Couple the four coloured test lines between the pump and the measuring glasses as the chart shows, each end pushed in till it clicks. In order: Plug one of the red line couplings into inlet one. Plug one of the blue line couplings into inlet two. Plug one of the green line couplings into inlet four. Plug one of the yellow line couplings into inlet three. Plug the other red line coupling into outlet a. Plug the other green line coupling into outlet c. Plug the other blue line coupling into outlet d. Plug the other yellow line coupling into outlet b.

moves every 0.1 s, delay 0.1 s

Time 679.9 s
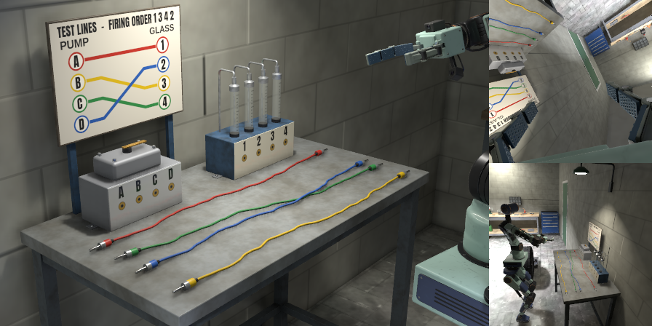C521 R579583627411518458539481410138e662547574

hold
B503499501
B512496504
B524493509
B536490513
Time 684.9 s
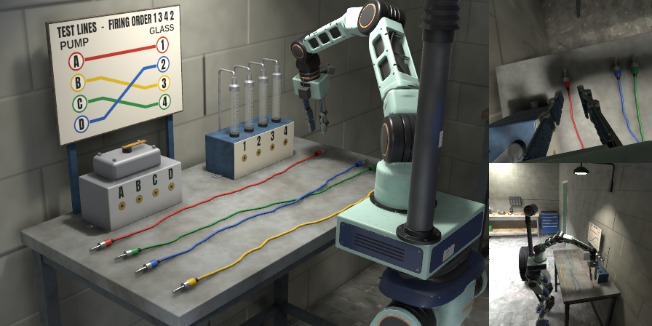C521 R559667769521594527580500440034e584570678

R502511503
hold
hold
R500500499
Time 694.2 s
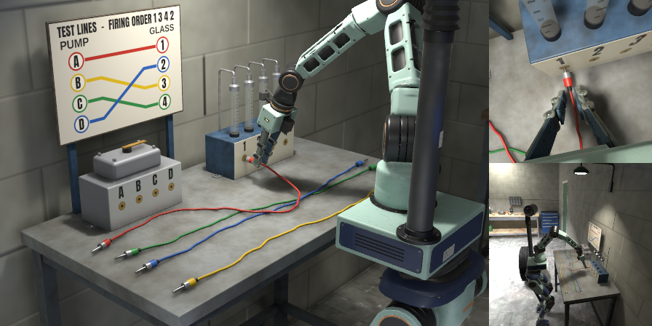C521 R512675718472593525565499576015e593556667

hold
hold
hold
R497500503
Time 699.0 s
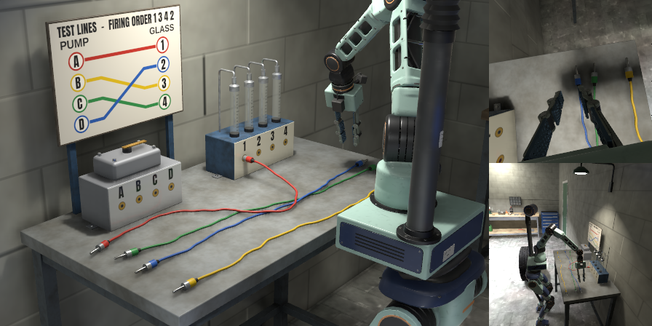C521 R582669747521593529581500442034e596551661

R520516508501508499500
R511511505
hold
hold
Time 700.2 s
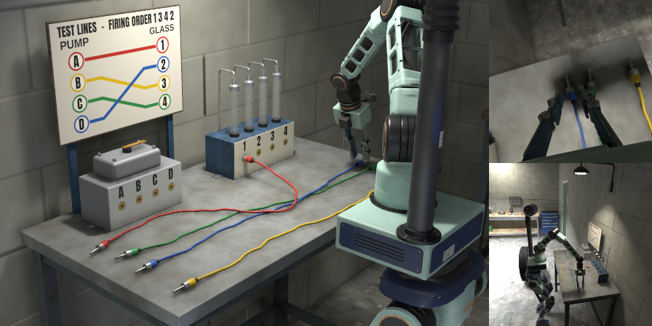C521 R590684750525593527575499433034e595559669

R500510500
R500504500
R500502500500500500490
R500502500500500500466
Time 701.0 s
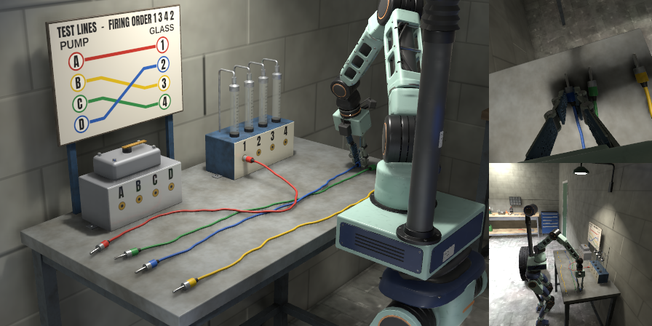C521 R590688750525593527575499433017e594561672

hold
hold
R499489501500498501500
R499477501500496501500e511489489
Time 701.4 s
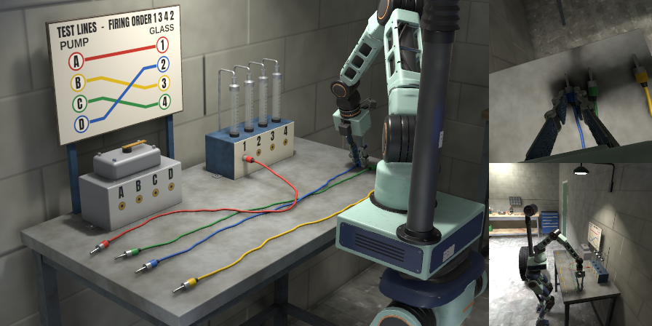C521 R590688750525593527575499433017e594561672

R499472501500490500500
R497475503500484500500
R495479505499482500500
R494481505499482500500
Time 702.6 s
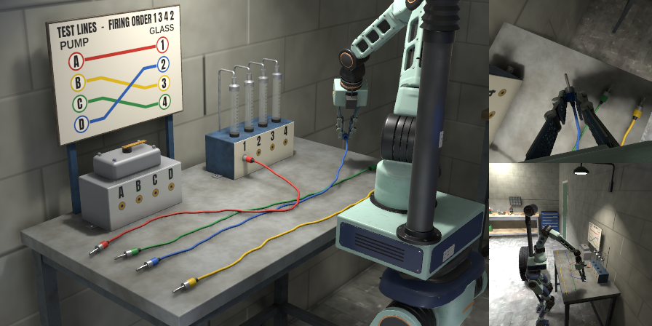C521 R576665750500593537600499501017e609552659

R463499473499481500500
R463500472499481501500
R465501472499482501500e504497495
R465501472500482500500e504498497
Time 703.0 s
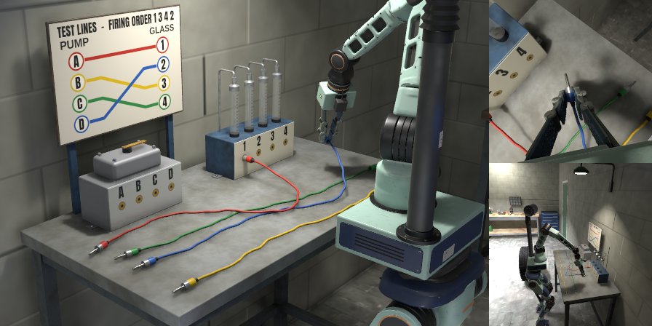C521 R560665738490593535596499529017e608549655

R463501474500481500500e501500500
R460502477499481500500e499503504
R458506482499482500500e498509512
R458510488499482501500e497513519
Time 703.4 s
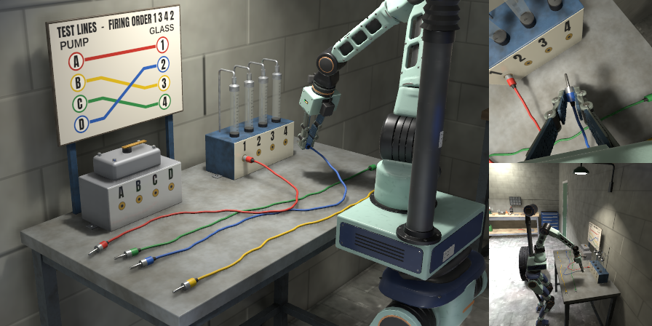C521 R546665729482593532586499552017e608549655

R459514496499482501500e496519527
R462517503500483501500e494524530
R470517508500489501500e491522526
R480514510501496500500e490516519
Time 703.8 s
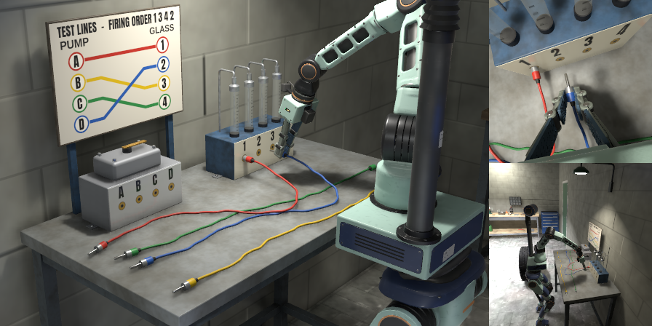C521 R527672727473593524567500574017e605557665

R490507507501499500500e494509510
Re498502502
hold
hold
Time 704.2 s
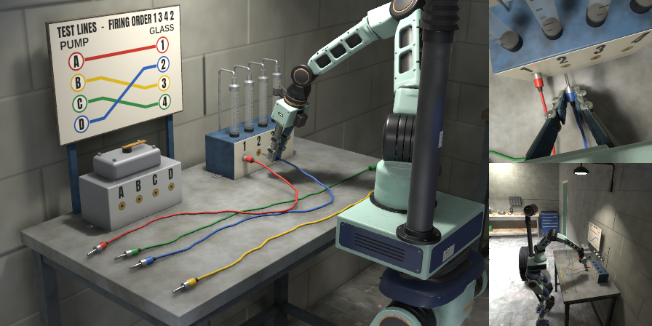C521 R523675729473593524566499575017e603561671

hold
hold
R498501504
R496501508500499500500
R495501509
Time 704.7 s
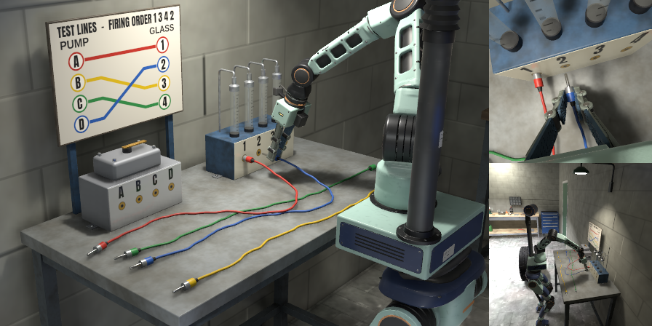C521 R523675729473593524566499575017e602562671

R493500507
R491499508
R490499509
R489498510
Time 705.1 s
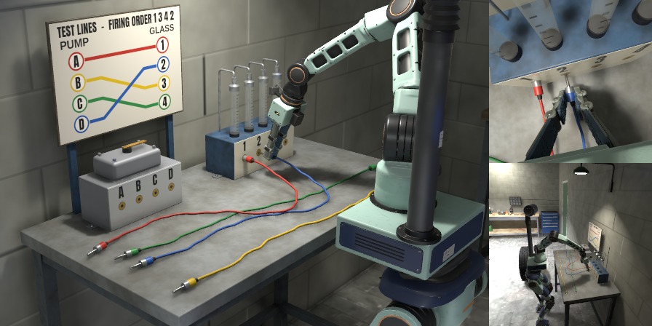C521 R520675733473593524565499576017e601564674

R489497511
R487497512
R487497512
R486497512
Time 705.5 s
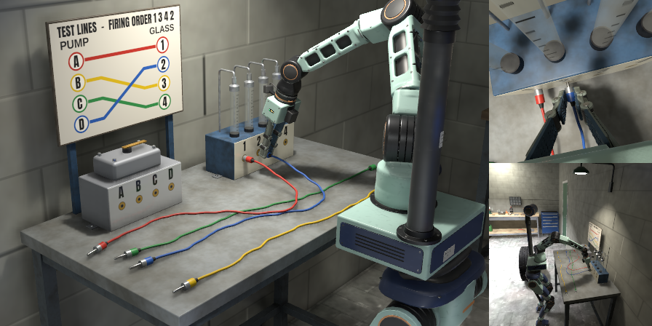C521 R517675736475594522565500576017e598567676

R489498510
R497499503
R500500500
R501500499
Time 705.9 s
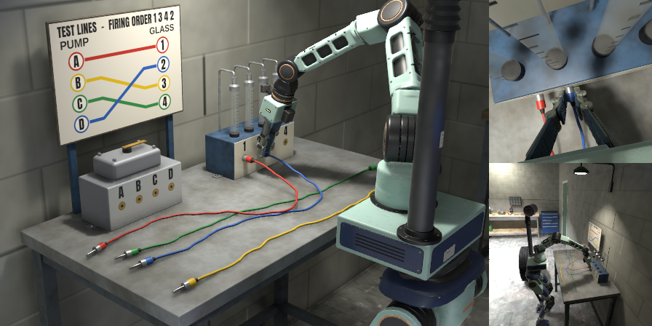C521 R515675738474594523565499576017e596568677

hold
hold
hold
hold
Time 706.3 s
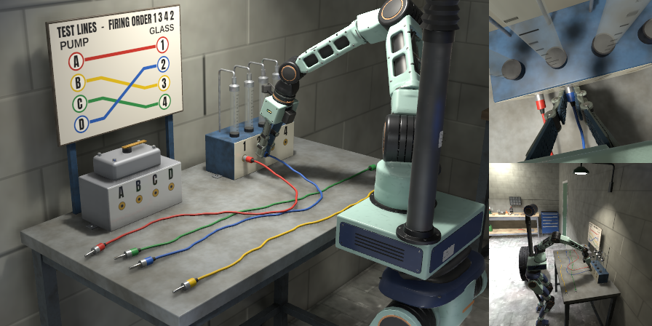C521 R515676737473593524565499576017e597567676

hold
hold
hold
hold
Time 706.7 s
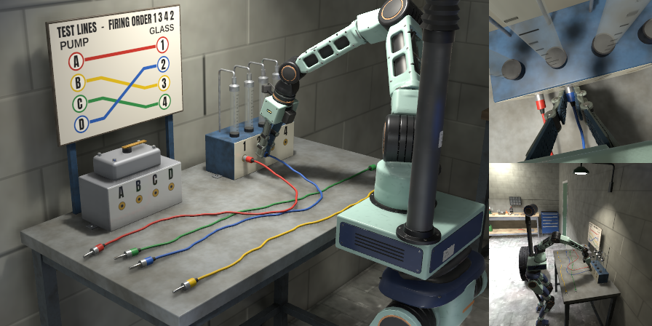C521 R515676737473593524565499576017e597567676

hold
hold
hold
hold
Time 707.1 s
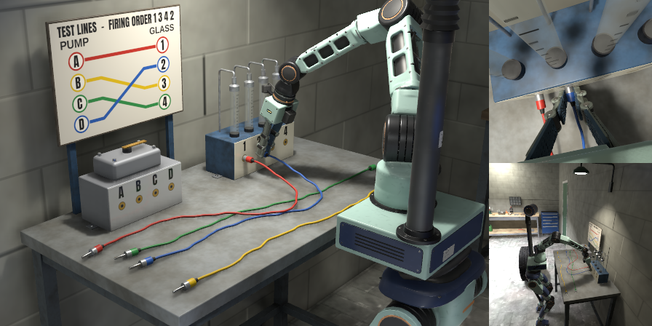C521 R515676737473593524565499576017e597567676

hold
hold
hold
hold
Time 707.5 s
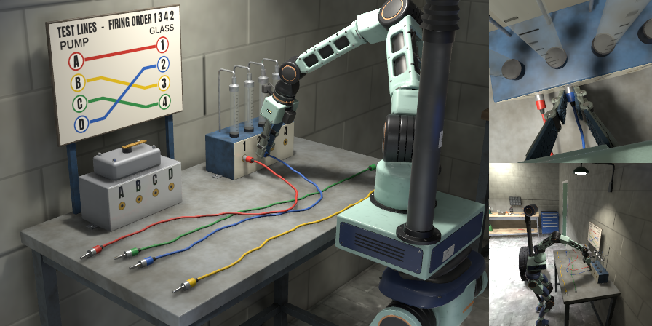C521 R515676737473593524565499576017e597567676

hold
hold
hold
hold
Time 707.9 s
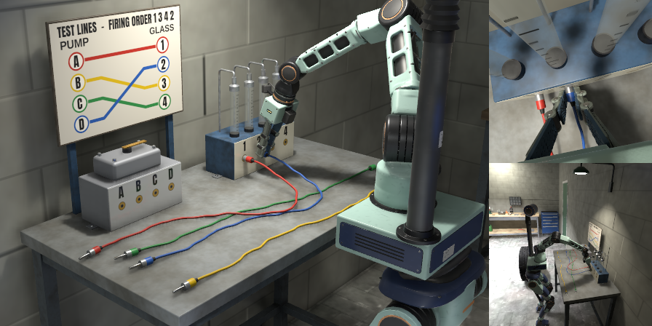C521 R515676737473593524565499576017e597567676

hold
hold
hold
hold
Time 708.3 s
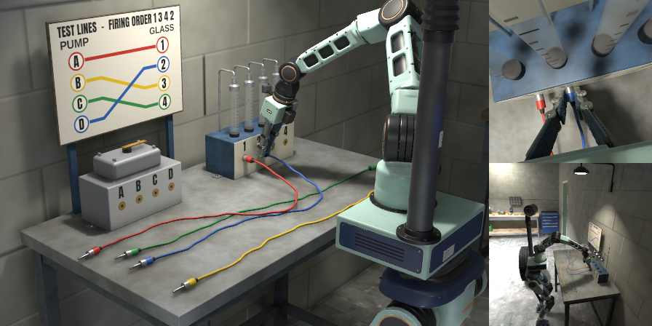C521 R515676737473593524565499576017e597567676

hold
hold
hold
hold
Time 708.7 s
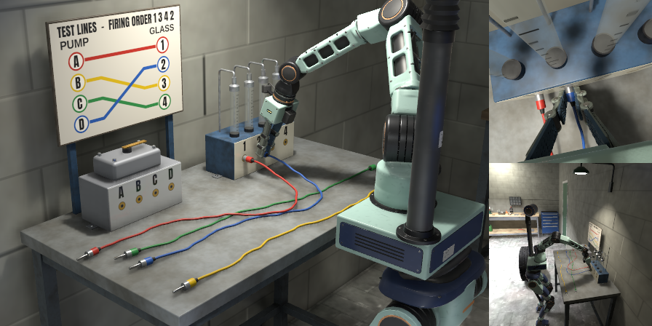C521 R515676737473593524565499576017e597567676

hold
hold
hold
hold
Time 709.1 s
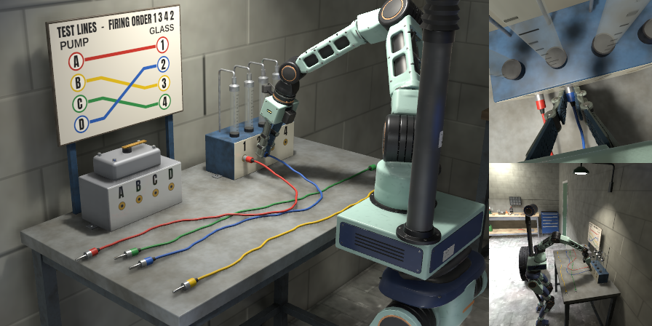C521 R515676737473593524565499576017e597567676

hold
hold
hold
hold
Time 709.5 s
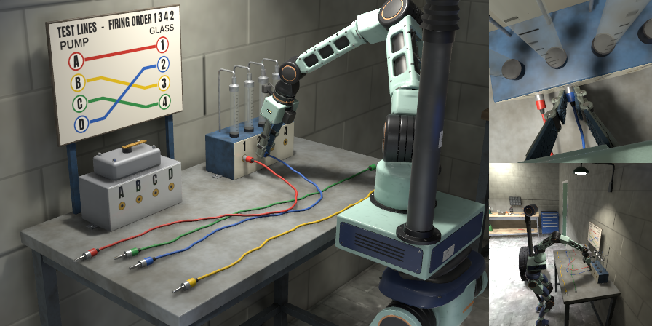C521 R515676737473593524565499576017e597567676

hold
hold
hold
hold
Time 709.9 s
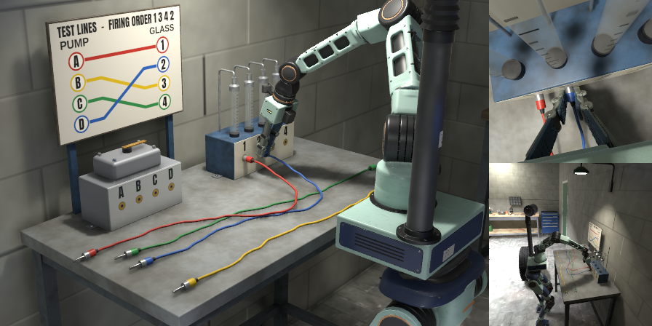C521 R515676737473593524565499576017e597567676

R501500500499500500510
hold
hold
hold
